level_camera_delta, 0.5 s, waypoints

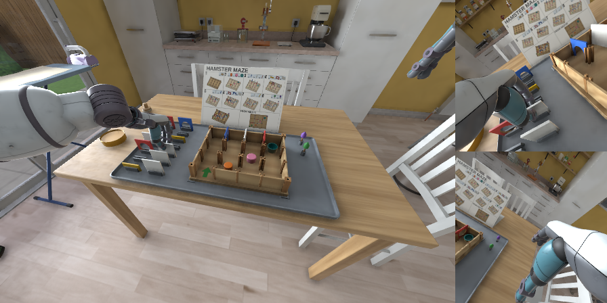R 449 111 345, 0 100 0, 21 0 98, 119, tips 21 -14 152, 30 130 154, 6 130 155. L -252 402 493, 1 100 4, -21 4 -98, 5, tips 21 -45 152, 30 -70 154, 6 -71 154. Base. Head 12 42. Camera 478, 0 67 74, 100 0 0

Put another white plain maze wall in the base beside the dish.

R500500500 L500500500500500500495t501491499i500509498m500506500 B500500500
